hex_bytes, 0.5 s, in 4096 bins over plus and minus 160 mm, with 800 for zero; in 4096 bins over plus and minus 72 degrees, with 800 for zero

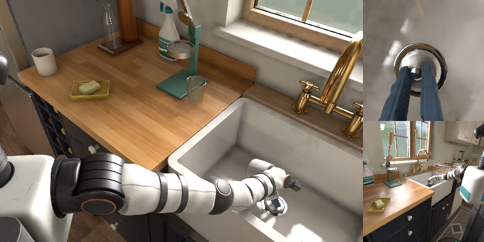R 351 889 556, 46 89 3, 7 0 -100, 19. Camera 1618, 1 67 74, 100 -2 0

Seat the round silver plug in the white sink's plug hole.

7DF8018328028057FFA4B
